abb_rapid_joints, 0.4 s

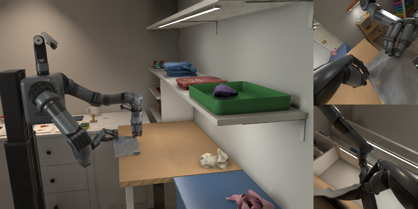R joints 39 38 -106 101 -79 -94 125, 410 8 911, 91 26 -31, 30 8 95, 0, tips 15 39 124, 24 49 124, 6 52 125, -13 48 121. L joints 45 37 -46 101 80 -72 -37, 531 12 912, 1 2 -100, 4 100 2, 0, tips 19 -59 116, 25 -65 123, 6 -43 123, -13 -53 121. Torso joints 682. Base. Camera 427 -1634 1463, 14 97 -22, 99 -15 -4
T_ROB_R: MoveAbsJ [38.9,38.4,-106.1,101.0,-79.0,-94.1,125.1], vmax, fine, tool0;
T_ROB_R: g_MoveTo 0.0;
T_ROB_R: Set_thumb [14.7,39.0,124.5];
T_ROB_R: Set_index [23.6,49.0,124.5];
T_ROB_R: Set_middle [5.6,51.8,125.0];
T_ROB_R: Set_ring [-12.6,47.6,121.0];
T_ROB_L: MoveAbsJ [44.7,37.5,-46.2,100.6,79.5,-72.0,-37.0], vmax, fine, tool0;
T_ROB_L: g_MoveTo 0.0;
T_ROB_L: Set_thumb [19.2,-58.8,116.1];
T_ROB_L: Set_index [25.2,-64.9,123.2];
T_ROB_L: Set_middle [5.6,-43.2,122.6];
T_ROB_L: Set_ring [-13.1,-52.6,121.1];
Set_torso [682.2];
Set_base [0.0,0.0,0.0];

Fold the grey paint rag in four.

T_ROB_R: MoveAbsJ [41.1,42.1,-106.1,107.9,-78.2,-94.2,122.2], vmax, fine, tool0;
T_ROB_R: Set_thumb [21.3,73.6,108.0];
T_ROB_R: Set_index [21.8,30.5,115.3];
T_ROB_R: Set_middle [5.6,41.8,119.4];
T_ROB_R: Set_ring [-13.0,47.9,120.9];
T_ROB_L: MoveAbsJ [46.9,38.1,-44.4,102.4,81.2,-74.5,-34.5], vmax, fine, tool0;
T_ROB_L: Set_thumb [20.4,-66.8,111.5];
T_ROB_L: Set_index [24.2,-54.9,120.0];
T_ROB_L: Set_middle [5.6,-38.3,119.9];
T_ROB_L: Set_ring [-13.2,-53.0,121.1];
